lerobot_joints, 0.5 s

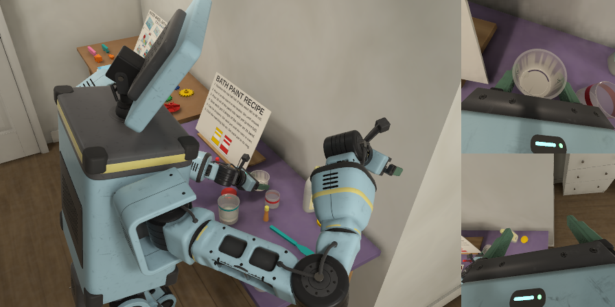R joints 106 66 -74 114 66 -63 -140, 559 -309 486, 80 17 -58, 21 -98 1, 110. L joints 38 28 -59 84 -18 -51 -104, 561 199 22, 83 7 -56, 8 -100 -1, 71. Torso joints 500. Base. Camera -165 -832 1127, 39 69 -61, 87 -49 0
{"right_j1.pos": 105.6, "right_j2.pos": 66.3, "right_j3.pos": -74.2, "right_j4.pos": 113.6, "right_j5.pos": 65.9, "right_j6.pos": -62.8, "right_j7.pos": -140.2, "right_grip.pos": 100, "left_j1.pos": 38.2, "left_j2.pos": 27.8, "left_j3.pos": -58.6, "left_j4.pos": 83.8, "left_j5.pos": -18.1, "left_j6.pos": -50.6, "left_j7.pos": -103.5, "left_grip.pos": 65, "t1.pos": 500.5, "forward.pos": 0.0, "left.pos": 0.0, "turn_left.pos": 0.0}

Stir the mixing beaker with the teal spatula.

{"right_j1.pos": 105.6, "right_j2.pos": 66.3, "right_j3.pos": -74.2, "right_j4.pos": 113.6, "right_j5.pos": 65.9, "right_j6.pos": -62.8, "right_j7.pos": -140.3, "right_grip.pos": 100, "left_j1.pos": 38.2, "left_j2.pos": 28.0, "left_j3.pos": -58.5, "left_j4.pos": 83.8, "left_j5.pos": -17.6, "left_j6.pos": -50.3, "left_j7.pos": -103.5, "left_grip.pos": 81, "t1.pos": 500.4, "forward.pos": -0.1, "left.pos": 0.2, "turn_left.pos": 0.0}
